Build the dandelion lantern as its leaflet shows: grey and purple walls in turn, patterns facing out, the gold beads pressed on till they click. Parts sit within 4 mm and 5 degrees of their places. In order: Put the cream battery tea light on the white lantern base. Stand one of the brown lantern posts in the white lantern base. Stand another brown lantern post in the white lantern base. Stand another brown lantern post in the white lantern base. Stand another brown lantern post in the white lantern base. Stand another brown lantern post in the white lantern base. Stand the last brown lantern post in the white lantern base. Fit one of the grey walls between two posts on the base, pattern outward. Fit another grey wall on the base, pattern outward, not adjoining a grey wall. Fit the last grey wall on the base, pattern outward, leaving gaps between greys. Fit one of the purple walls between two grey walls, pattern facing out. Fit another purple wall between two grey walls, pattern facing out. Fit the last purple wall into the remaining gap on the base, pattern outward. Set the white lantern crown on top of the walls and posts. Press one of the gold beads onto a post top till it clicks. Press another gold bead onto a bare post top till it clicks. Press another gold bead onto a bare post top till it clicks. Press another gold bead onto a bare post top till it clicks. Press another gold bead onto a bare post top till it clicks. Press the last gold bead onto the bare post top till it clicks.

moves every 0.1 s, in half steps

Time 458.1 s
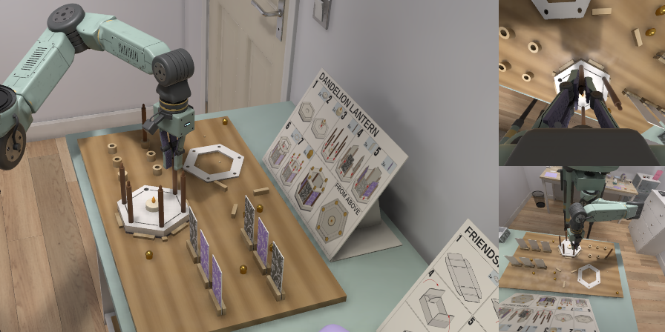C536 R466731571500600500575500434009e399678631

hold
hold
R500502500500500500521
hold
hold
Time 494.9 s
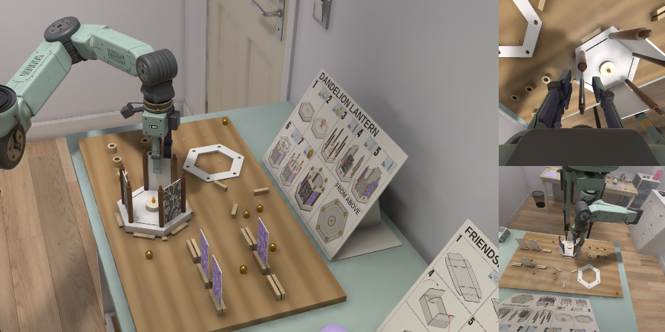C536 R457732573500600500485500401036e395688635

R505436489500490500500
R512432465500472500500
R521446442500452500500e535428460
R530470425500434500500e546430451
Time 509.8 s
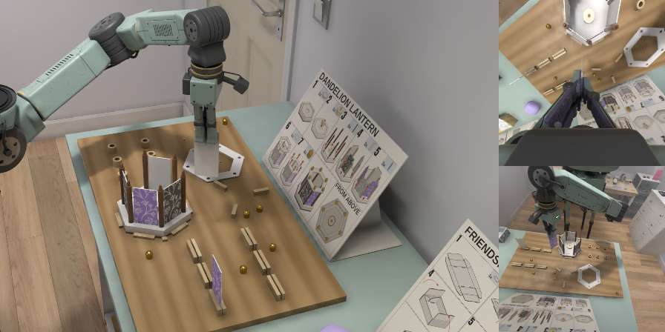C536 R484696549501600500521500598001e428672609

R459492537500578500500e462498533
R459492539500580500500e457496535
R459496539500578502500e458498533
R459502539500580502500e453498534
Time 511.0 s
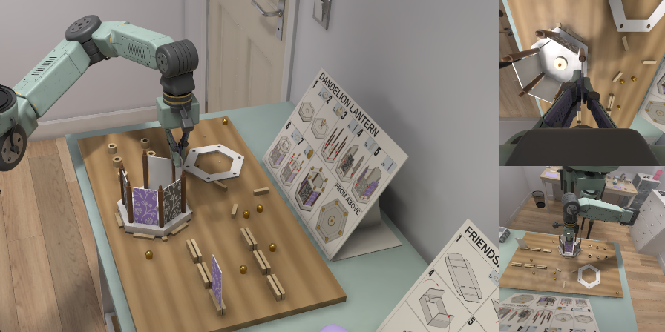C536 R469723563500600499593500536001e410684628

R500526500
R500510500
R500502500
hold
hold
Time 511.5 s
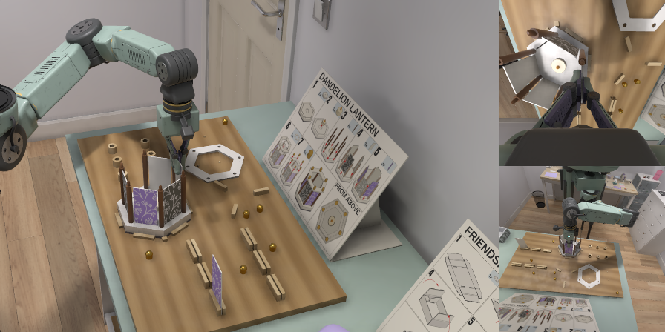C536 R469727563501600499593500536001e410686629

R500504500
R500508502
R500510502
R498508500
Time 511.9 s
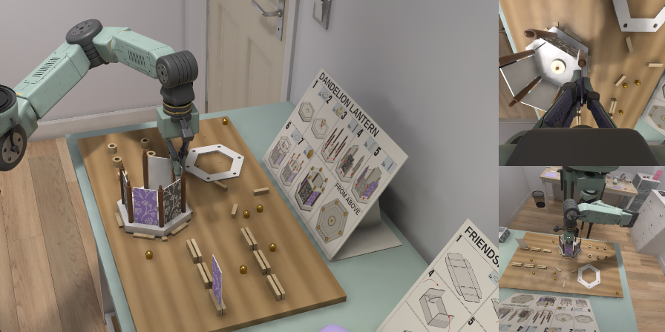C536 R469729563501600499593500536001e410686629

hold
R500502500
hold
hold
R500510500
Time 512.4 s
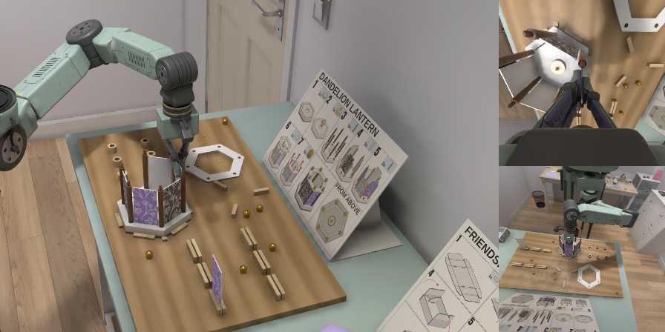C536 R469729563501600499593500536001e410687629

R500520500
R500520500
R500514500
hold
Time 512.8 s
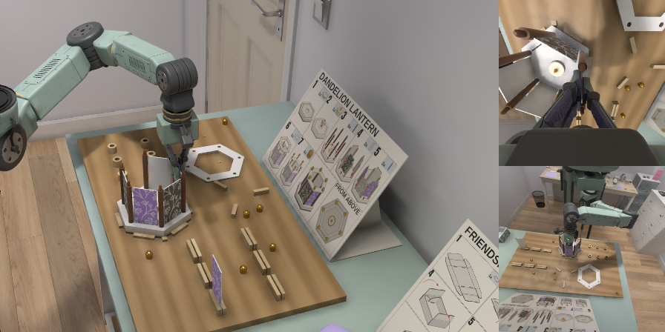C536 R469733563501600499593500536001e410688629

hold
hold
R500502500500500500530
hold
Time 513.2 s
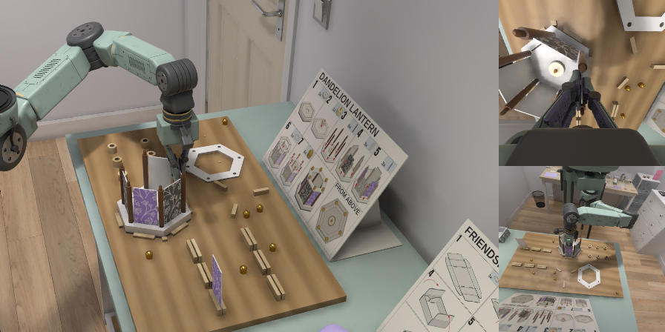C536 R469733563501600499593500536004e410688629

hold
hold
hold
hold
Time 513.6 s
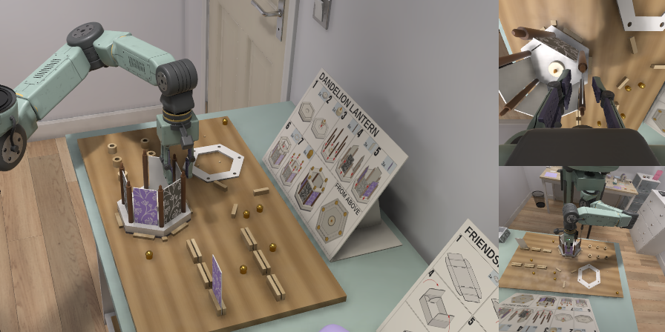C536 R469733563501600499593500536036e410688629

hold
hold
R500486500
R500458500
R506444483
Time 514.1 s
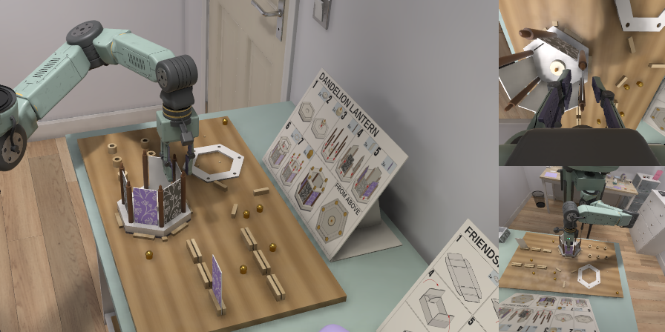C536 R469729563501600499593500536036e410686629

R514446449
R522460422
R526476406
R528486403
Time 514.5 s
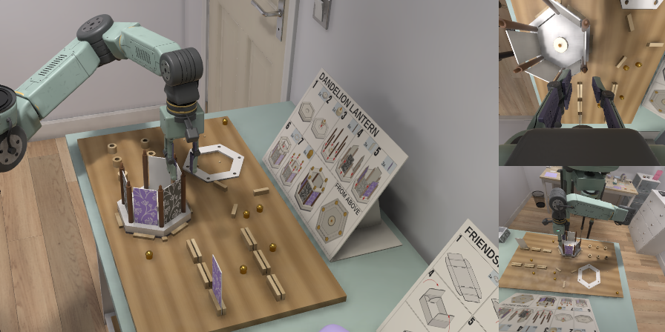C536 R474720548500600500593500536036e421679619

R528492403500500500500
R528496405
R528496403
R529498399
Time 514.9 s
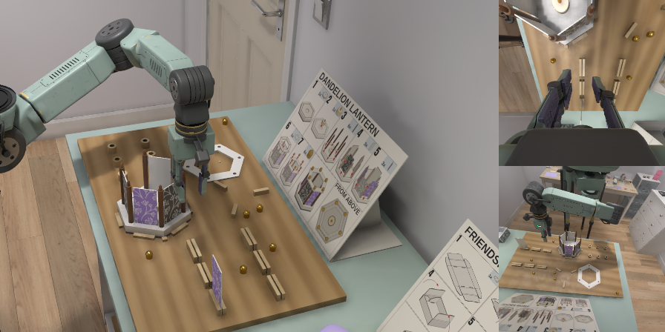C536 R479719529500600500593500536036e435674603

R528500403
R529502401
R529504401
R528510403
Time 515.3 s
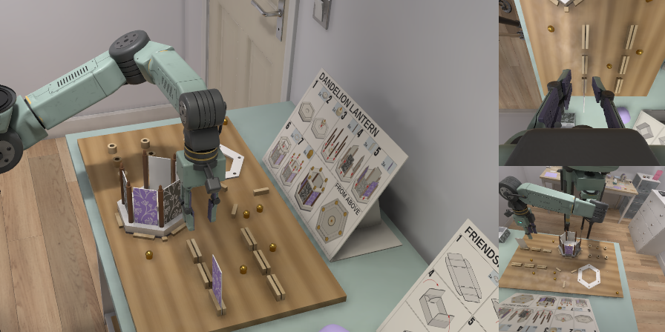C536 R486719505500600500593500536036e445673584

R528514405
R524518418
R518522440
R510518469
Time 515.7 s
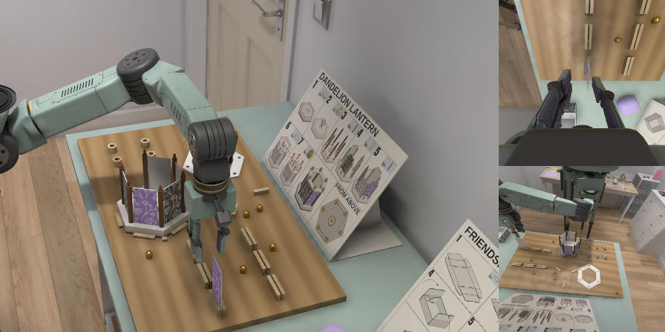C536 R491722488500600500593500536036e452675567

R505510489500500500500
hold
hold
hold
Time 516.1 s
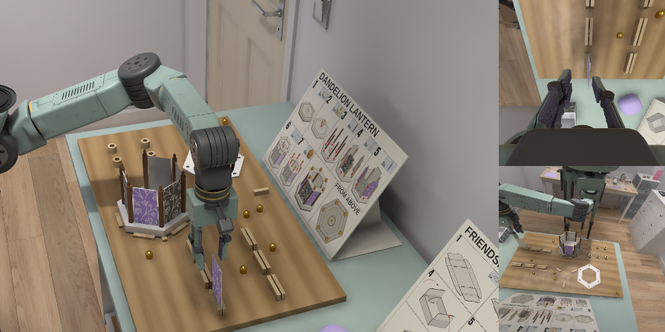C536 R492724485500600500593500536036e452676565

hold
R511508505500500500480
R521518509
R517532508
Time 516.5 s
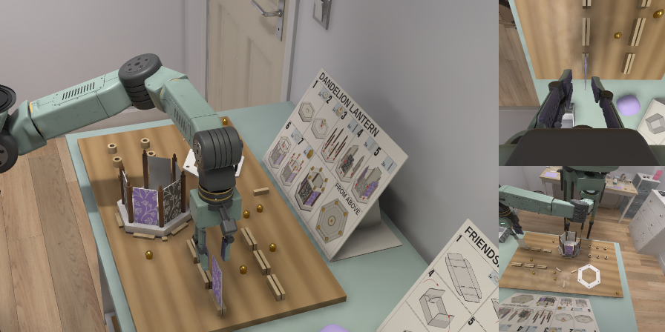C536 R494725486500600500593500536030e453677565

R508542503
R502540502
R500530502
R500516500
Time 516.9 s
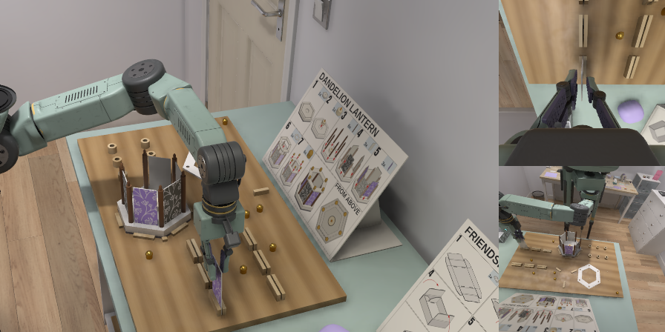C536 R495733487500600500593500536016e454680567

hold
hold
hold
R500498500500500500484
hold
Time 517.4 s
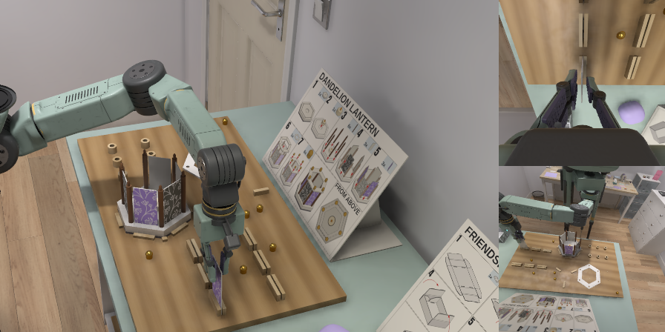C536 R495734487500600500593500536015e454681567

R500500500
hold
hold
hold
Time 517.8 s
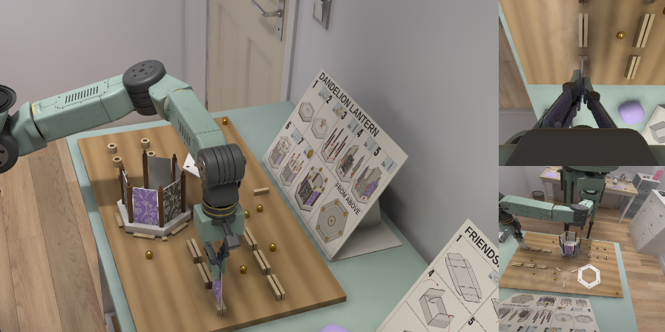C536 R495734487500600500593500536001e454681567

hold
hold
R500488500
R500466500
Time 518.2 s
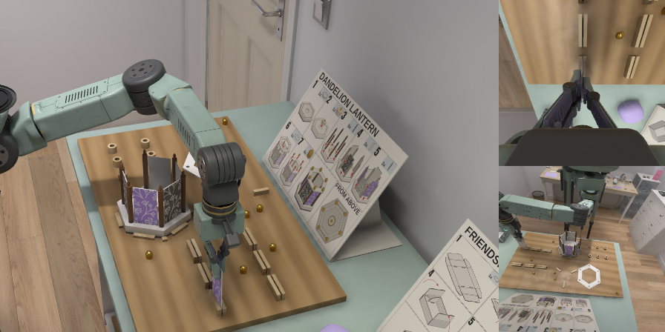C536 R495732487500600500593500536001e454680567

R498438500
R496416503500502500500
R487410521500508500500
R470416545500518500500
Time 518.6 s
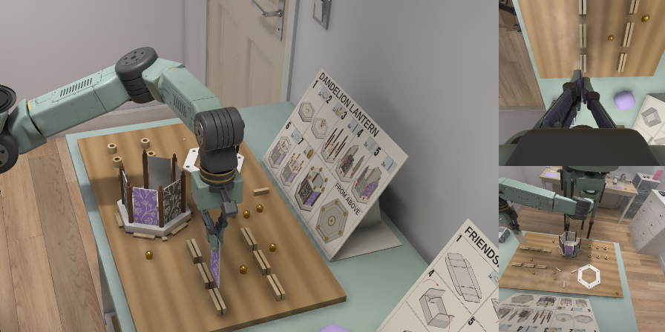C536 R493714490500600500595500532001e451673566

R457432567500524500500
R450448578500528500500e470486577
R445458586502532502500
R444466590502534502500
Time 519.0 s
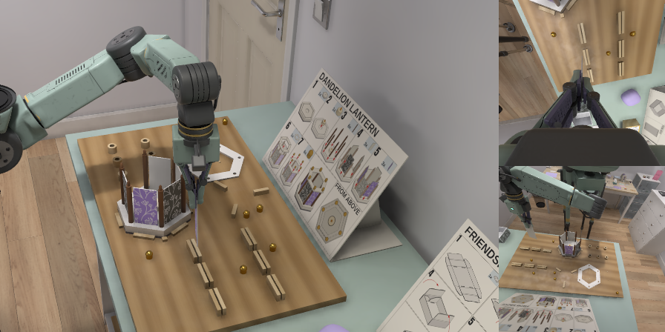C536 R482703507501600500599499510001e444669582

R440472591502534502500
R440476591502534502500
R440478591502534502500
R442482591502534502500
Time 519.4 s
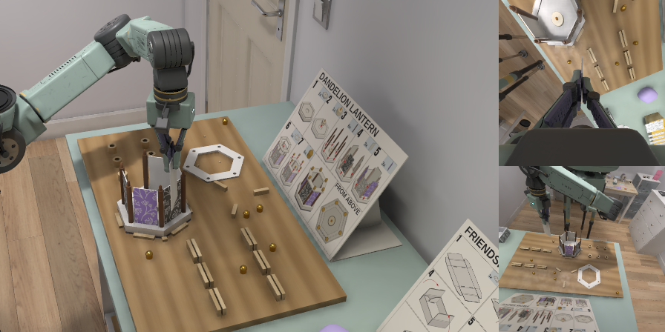C536 R469697527501600500599499484001e434670601

R442486591502534502500e444514574
R442488591502534502500e426502573
R438490593500536502500e410496573
R438492595500536502500e401496568
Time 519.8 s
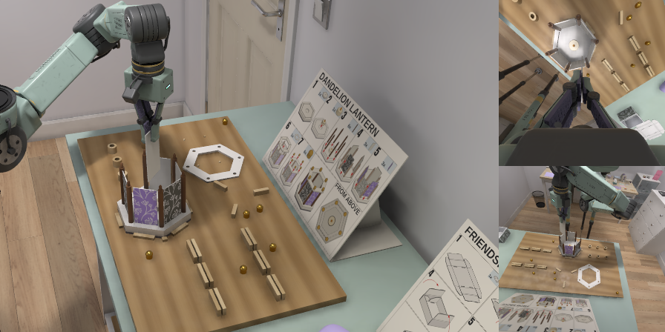C536 R456695547501600500591499459001e418672617

R440496595502536502500e389494563
R440502593502534502500e390502555
R448526578502530502500e399512548
R467562550500520502500e429526535
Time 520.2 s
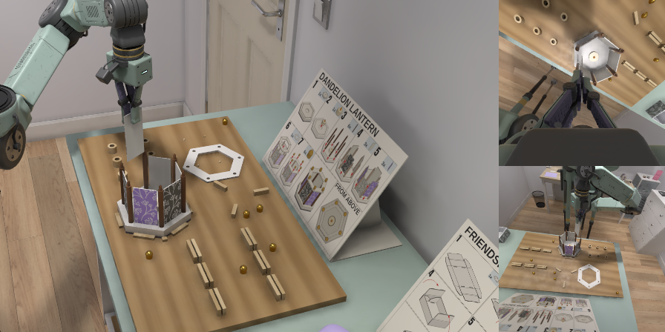C536 R445697564501600500580499441001e395673630

R485590524500510502500e444522525
R495602509e464522518
R498598504
R500580500
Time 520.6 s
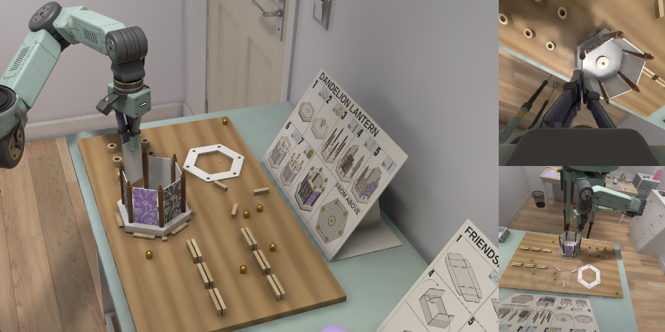C536 R443720567500600500578500437001e387679634

R502558500
R500538500
R500520500
hold
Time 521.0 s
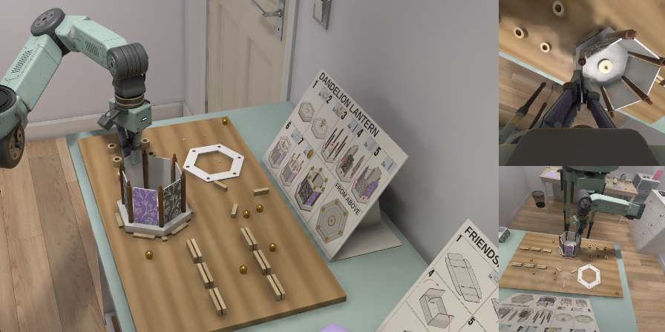C536 R443727567500600500578500437001e387684636

hold
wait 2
R500504500
R500508500
R500510500
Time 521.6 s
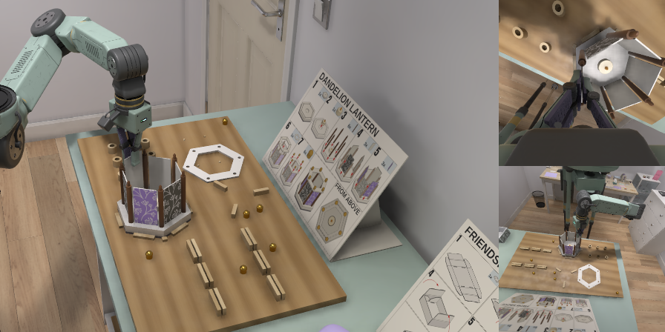C536 R443728567500600500578500437001e387684636

R500508500
hold
hold
hold
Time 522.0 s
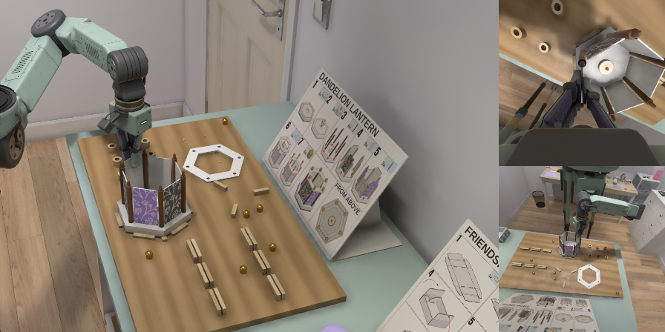C536 R443729567500600500578500437001e387685636

R500510500
R500520500
R500520500
R500514500
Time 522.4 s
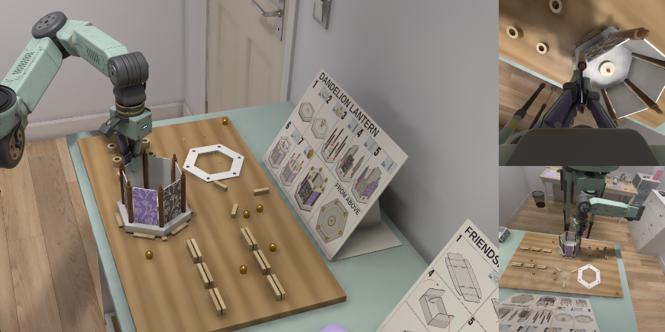C536 R443732567500600500578500437001e387686637

R500508500
hold
hold
R500504502500500500540
hold
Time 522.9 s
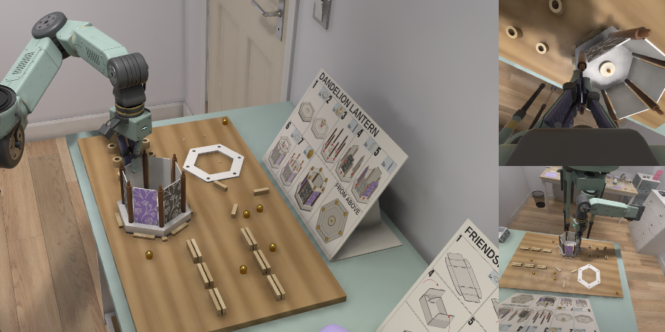C536 R443733567500600500578500437001e387686637

hold
hold
hold
hold
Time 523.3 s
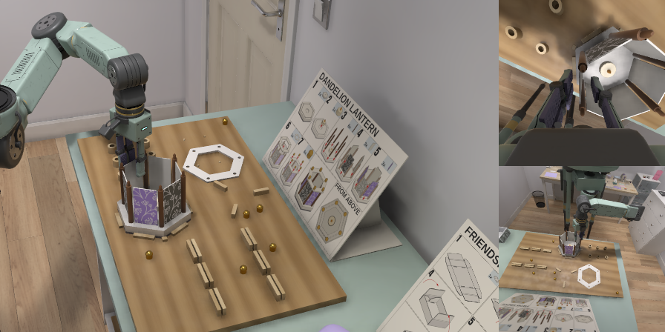C536 R443733567500600500578500437036e387687637

hold
hold
R500484500
R500458500
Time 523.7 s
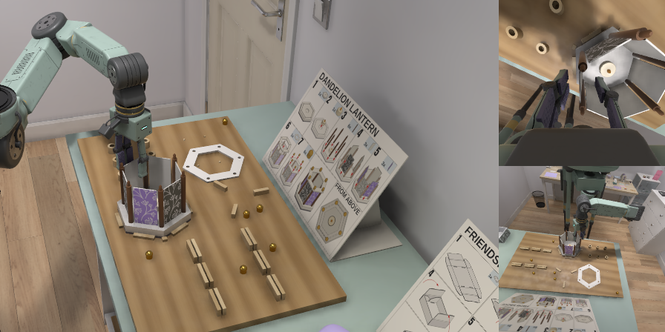C536 R443732567500600500578500437046e387686637

R514448516500496500500
R537458543502488500500
R557476564502484500500
R567494573500480500500
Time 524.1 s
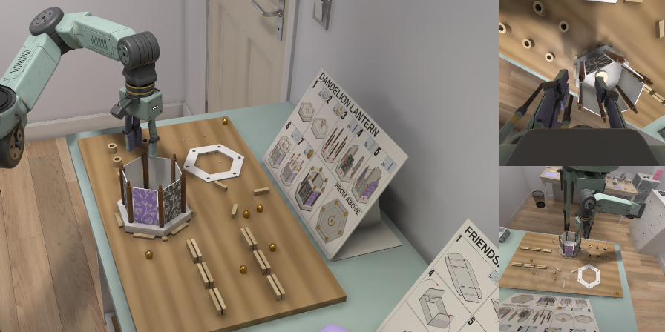C536 R450723575500600501582500443046e387683636

R572508572500480500500
R576514568502480500500
R581518563504478499500
R585522559502478498500
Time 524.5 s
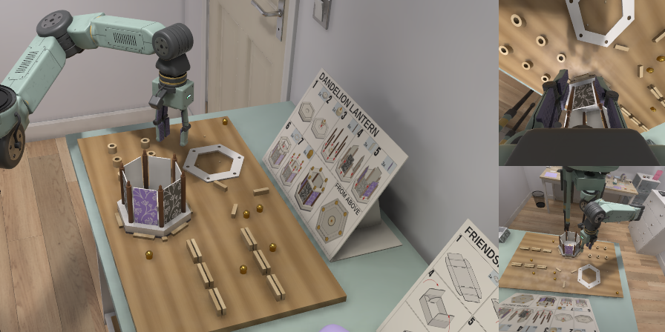C536 R466725590499600501590501457046e392685635

R586526555502480498500
R587532549502480498500
R587538543502480498500
R586542537502480498500
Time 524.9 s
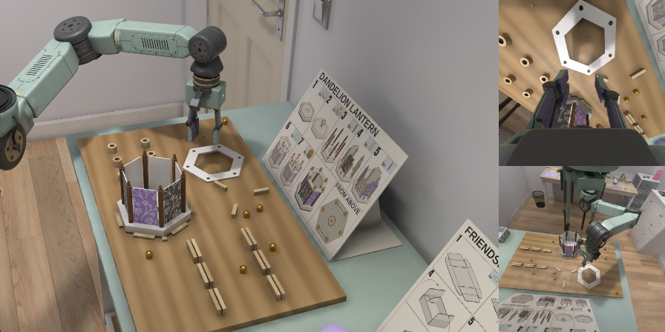C536 R485731601499600501596502471046e403687632

R587550533502482498500
R579560526502484498500
R562566520502488498500
R537560511502492498500
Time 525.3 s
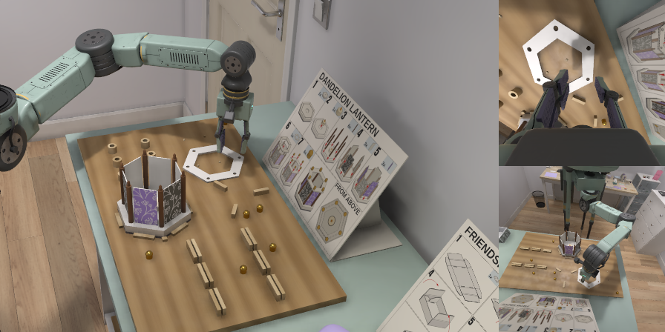C536 R500742607498600501598502482046e415693628

R518544504
hold
R502506498
hold
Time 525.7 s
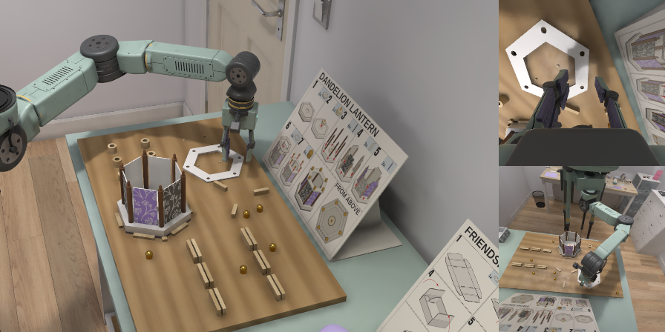C536 R503749608499600502599502485046e417695627

hold
R499516506502500498492
R500530512
R501532508
